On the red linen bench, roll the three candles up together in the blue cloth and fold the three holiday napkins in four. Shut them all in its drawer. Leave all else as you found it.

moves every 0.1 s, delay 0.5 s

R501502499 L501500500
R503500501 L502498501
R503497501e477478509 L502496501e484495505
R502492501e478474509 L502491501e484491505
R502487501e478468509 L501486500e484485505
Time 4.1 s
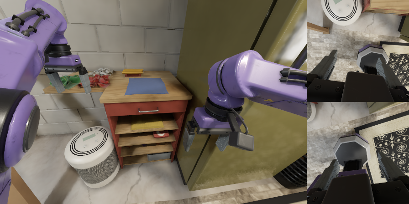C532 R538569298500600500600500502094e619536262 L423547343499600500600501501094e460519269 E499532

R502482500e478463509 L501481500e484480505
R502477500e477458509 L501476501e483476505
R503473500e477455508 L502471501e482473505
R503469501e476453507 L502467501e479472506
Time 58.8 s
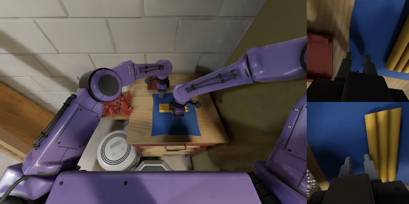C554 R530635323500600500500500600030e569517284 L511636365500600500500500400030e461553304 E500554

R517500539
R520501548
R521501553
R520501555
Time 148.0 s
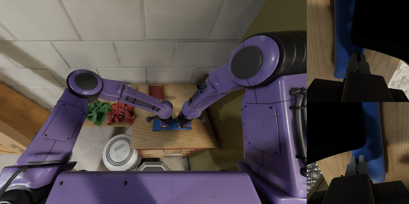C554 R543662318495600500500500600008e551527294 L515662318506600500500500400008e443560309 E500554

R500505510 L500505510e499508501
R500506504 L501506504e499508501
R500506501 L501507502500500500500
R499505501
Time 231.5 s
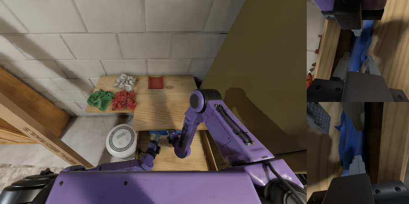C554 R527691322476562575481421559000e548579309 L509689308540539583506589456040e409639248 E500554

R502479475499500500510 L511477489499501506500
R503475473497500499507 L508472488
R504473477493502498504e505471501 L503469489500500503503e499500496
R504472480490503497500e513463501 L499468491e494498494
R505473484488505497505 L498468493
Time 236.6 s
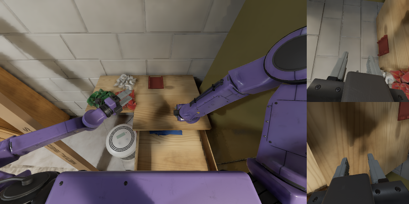C554 R538649338496585553494447585046e568525293 L470604341571507571484598507046e366582252 E500554

L524515480540526541500e509490528
L523528485550527544500e511487533
L524538489559531544500e514484538
L524547490564535543500e518481541
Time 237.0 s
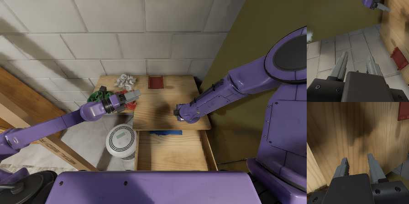C554 R539649338496585553494447584046e568525293 L482596332587512548468587536046e367581255 E500554

L521552490566539542500e519480540
L514555490566543541500e522473537
L505556491566546541500e522468533
L493556494564549542500e525464529
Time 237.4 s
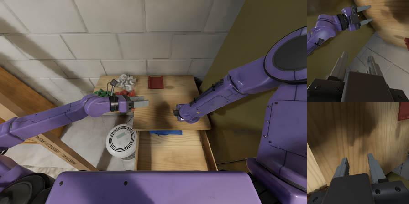C554 R539649338496585553494447584046e568525293 L491602325588536533455537581046e369578264 E500554

L482555498563551543500e524460524
L470552503560552544500e525457519
L459548509557553545500e527454515
L448541514552552546500
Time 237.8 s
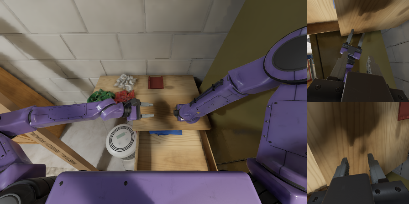C554 R538649338496585553494447585046e567525293 L497622321578555529509445583046e378569280 E500554

L439534518548551546500
L432525522543550546500
L428516524538548545500
L426507524533544544500
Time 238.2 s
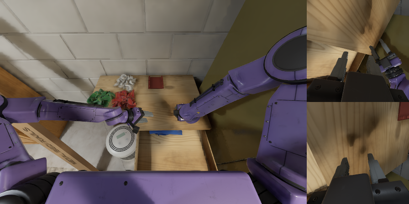C554 R538649338496585553494447585046e568525293 L489640322564570531573432506046e385556287 E500554

L426500523528540543500
L429494522524536540500
L433489520520532537500e520469488
L439486517516528533500e517474487
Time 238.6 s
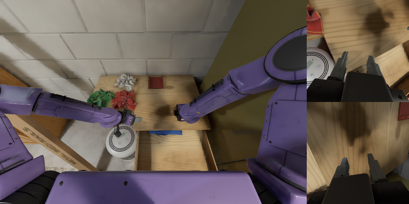C554 R538649338496585553494447584046e568525293 L470649327547579539579482441046e391544287 E500554

L446485514512523529500e515477488
L455486510509519525500e514481490
L465487507506514520500
L475490505504510514500
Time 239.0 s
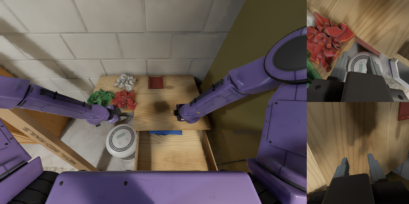C554 R538649338496585553494447585046e568525293 L446649335528583549537537415046e399530284 E500554

L485494503503506508500
hold
L498499501
L500500500500499501500
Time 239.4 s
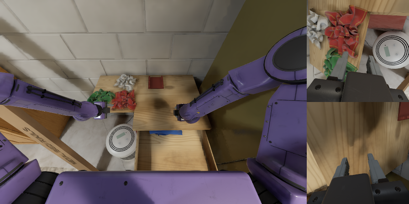C554 R539649338496585553494447585046e568525293 L428644340515582555497556417046e403523279 E500554

L500499500
hold
L501500500500500500500
L498503501500498500500
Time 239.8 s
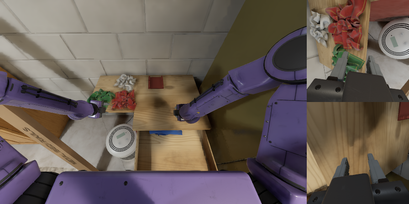C554 R538649338496585553494447585046e568525293 L422642341511582557486558419046e405520278 E500554

L495507503501495500500
L490512506502492500500
L488516508502488500500
L485519510503486500500
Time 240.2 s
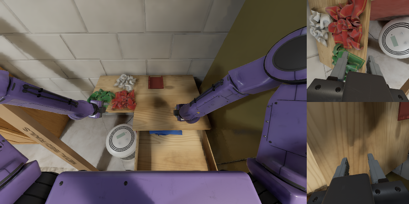C554 R538649338496585553494447585046e567525293 L422642341509582557486557419046e406520278 E500554

L483521511503484500500
L481523512504482501500
L479524512504481501500
L480524512504481501500e510525524
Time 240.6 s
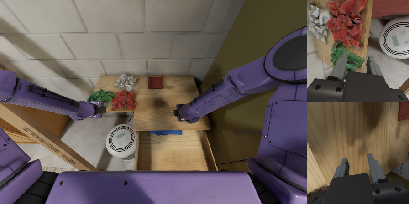C554 R538649338496585553494447584046e568525293 L420645343505581558492559419046e407522282 E500554

L480524512504482501500
L482522511504483500500
L483521510503484500500
L486517508503487500500
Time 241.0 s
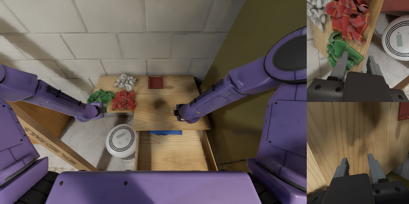C554 R539649338496585553494447584046e568525293 L413653347493579561508562422046e412529291 E500554

L489514507502489501500
L493509504
L496504502501496500500
hold
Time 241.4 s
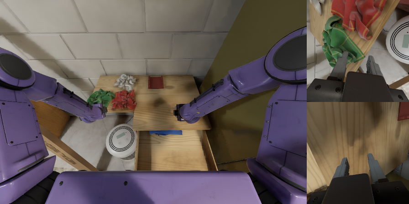C554 R538649338496585553494447584046e568525293 L408659350481576562522565427046e413535296 E500554

hold
hold
L502504500500500501500
L503508501
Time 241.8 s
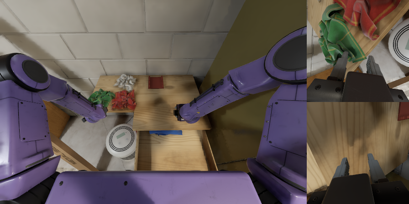C554 R538649338496585553494447585046e568525293 L404664352474575561530567432046e416541300 E500554

L504512502
L504514502
L503516501
L502516500
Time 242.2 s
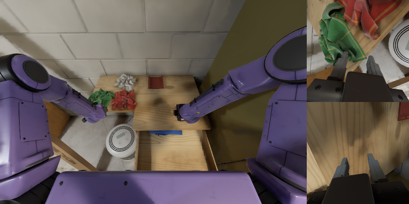C554 R539649338496585553494447584046e568525293 L404664353473574561531567432046e416541300 E500554

L501511499
hold
hold
hold
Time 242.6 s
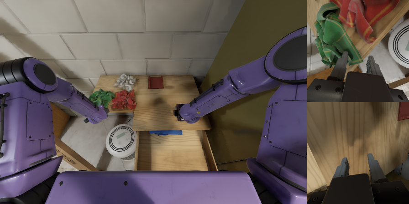C554 R538649338496585553494447585046e568525293 L405669353473574561530567432046e417546303 E500554

hold
L500501500
hold
hold
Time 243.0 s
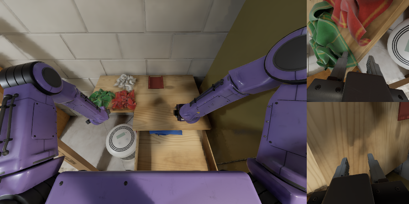C554 R538649338496585553494447584046e568525293 L405672353473574561530567432046e417548304 E500554

L500500500
L500500498
L500501497
L501501495
L501501494
L502501494
L502501495
